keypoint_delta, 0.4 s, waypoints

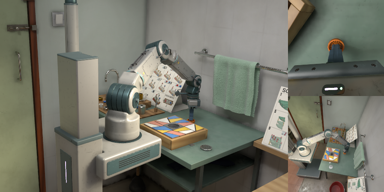R 293 694 1848, 1 100 0, 3 0 100, 0. Base. Camera 717, 1 29 96, 100 -3 0

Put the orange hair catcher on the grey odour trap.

R500505500500500480501500520 B500500500
